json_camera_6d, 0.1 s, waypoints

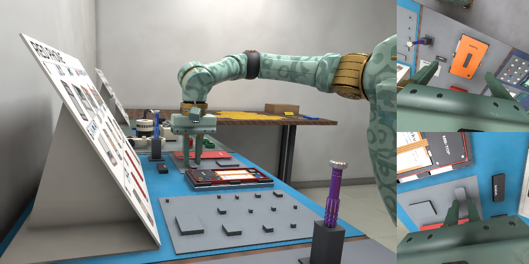R -17 74 738, -4 98 18, -96 1 -27, 20. L 232 -29 147, -4 98 18, 40 18 -90, 110. Base. Camera 221, 5 -98 -18
{"right": {"position": [-0.017, 0.074, 0.738], "rotation": [0.267, 0.183, -0.946, -0.963, 0.008, -0.270], "gripper": 0.020}, "left": {"position": [0.232, -0.029, 0.147], "rotation": [0.914, -0.031, 0.405, 0.404, 0.179, -0.897], "gripper": 0.110}, "base": [0.000, 0.000, 0.000]}

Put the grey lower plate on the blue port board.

{"right": {"position": [-0.017, 0.070, 0.737], "rotation": [0.276, 0.180, -0.944, -0.960, 0.005, -0.279], "gripper": 0.017}, "left": {"position": [0.231, -0.029, 0.147], "rotation": [0.914, -0.031, 0.405, 0.404, 0.179, -0.897], "gripper": 0.110}, "base": [0.000, 0.001, 0.000]}
